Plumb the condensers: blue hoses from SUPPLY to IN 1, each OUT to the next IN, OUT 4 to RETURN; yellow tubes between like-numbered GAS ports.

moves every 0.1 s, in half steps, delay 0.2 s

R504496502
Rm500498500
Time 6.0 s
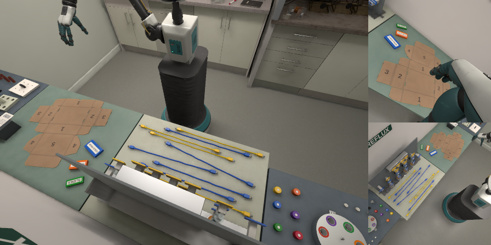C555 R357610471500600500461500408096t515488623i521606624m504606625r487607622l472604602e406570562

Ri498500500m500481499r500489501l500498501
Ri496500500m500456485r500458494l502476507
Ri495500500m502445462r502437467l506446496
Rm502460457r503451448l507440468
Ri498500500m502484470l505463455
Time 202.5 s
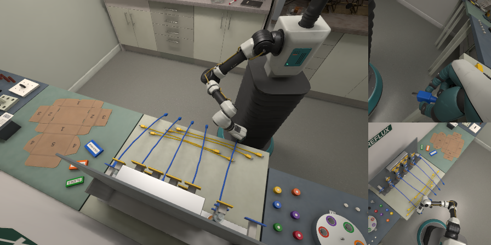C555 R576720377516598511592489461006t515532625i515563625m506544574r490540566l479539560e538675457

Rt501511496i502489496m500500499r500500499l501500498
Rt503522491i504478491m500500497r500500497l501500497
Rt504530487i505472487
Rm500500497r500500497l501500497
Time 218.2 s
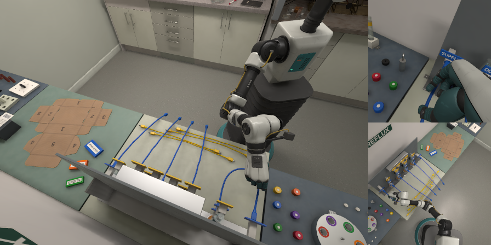C555 R569662293532592480474488404015t515526624i515568625m507543574r490540566l478539559e557673388

hold
hold
hold
B499499499
B496496496
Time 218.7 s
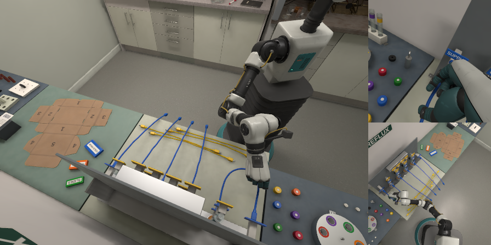C555 R570663294532593483480489403015t515526624i515568625m507543574r490540566l478539559e556673388

B490490491
B483483486
B477477481
B473473477
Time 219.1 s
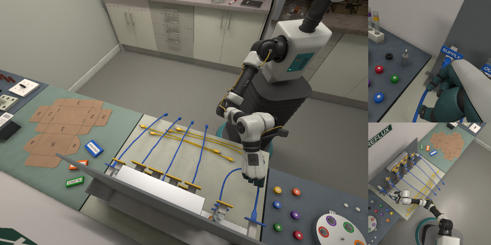C555 R565663297532593483478489403015t515526624i515568625m507543574r490540566l478539559e552673391

B471471475
B470470474
B471471475
B472472476
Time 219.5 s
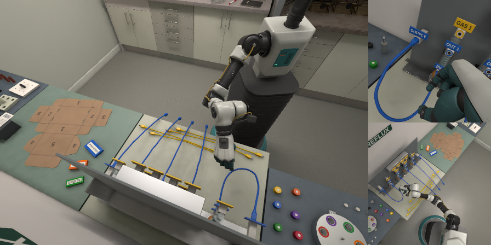C555 R540663314531593480471489405015t515526624i515568625m507543574r490540566l478539559e536672407

B476476479
B481481483
B488487489
B494494495
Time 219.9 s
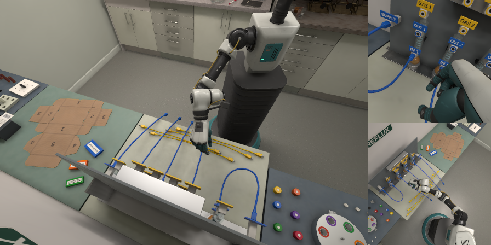C555 R519663332529593478465489407015t515526624i515568625m507543574r490540566l478539559e521673424

hold
hold
hold
hold
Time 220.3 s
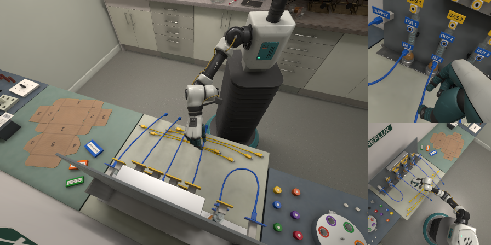C555 R515663335529593477464489407015t515526624i515568625m507543574r490540566l478539559e518673429

hold
hold
hold
hold
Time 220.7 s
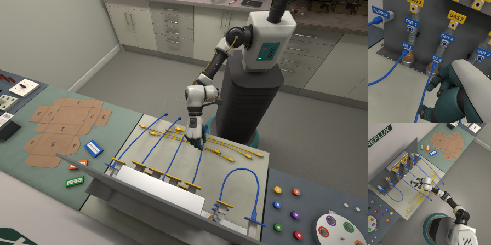C555 R515663335529593478464489407015t515526624i515568625m507543574r490540566l478539559e517673430

R506504507501492503500
R508512517503482503500
R510522526504468506500
R514530532503458508500
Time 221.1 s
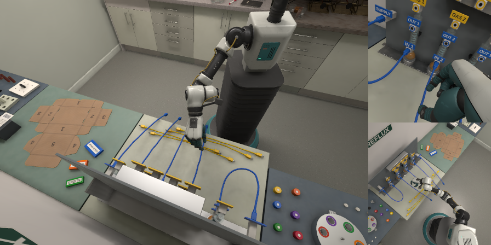C555 R516664336529594479468489406015t515526624i515568625m507543574r490540566l478539559e517673430

R518538543505450509500
R520544553505444509500
R521546562506442507500
R521546566506442507500
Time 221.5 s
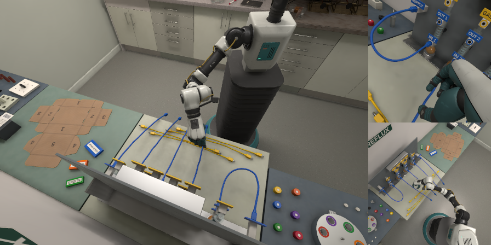C555 R518672344528596492500492400015t515526624i515568625m507543574r490540566l478539559e509671439

R519546572504440506500
R517546575505440504500
R516546577503442503500
R517546580503440503500
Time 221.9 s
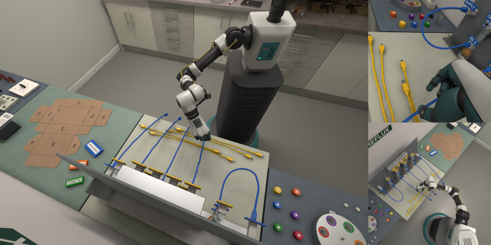C555 R522683358523597506542496410015t515526624i515568625m507543574r490540566l478539559e500666450

R517548580500440504500
R515548579500440504500
R514546578499442502500
R511544575499446502500
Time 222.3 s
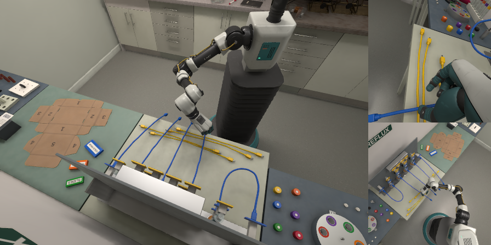C555 R525694376514598516577499436015t515526624i515568625m507543574r490540566l478539559e494661459

R509538563497452501500
R509528550497462501500
R507516534499476502500
R505508519499486502500
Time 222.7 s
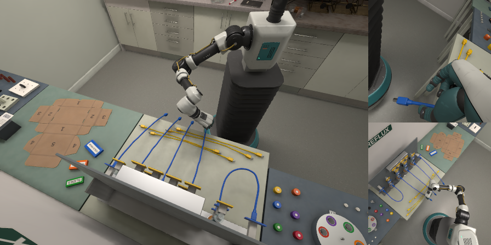C555 R526703390507598518595499470015t515526624i515568625m507543574r490540566l478539559e493660464

R503502508500494500500
hold
hold
hold
